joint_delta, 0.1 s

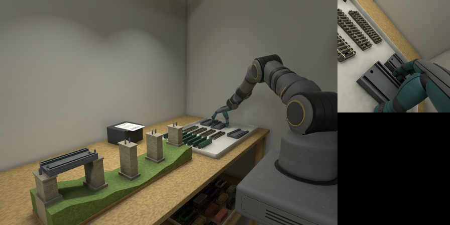R joints 43 59 -14 61 59 49 -85, 508 -390 860, 3 0 -100, 100 3 3, 64, tips 13 1 105, 18 78 105, 3 78 105. Torso joints 539. Base. Camera 6 622 1181, 64 -74 -23, -76 -65 -1

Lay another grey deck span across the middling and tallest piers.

R499501499500502500499498t500501500i500498500m500499500 B500500500
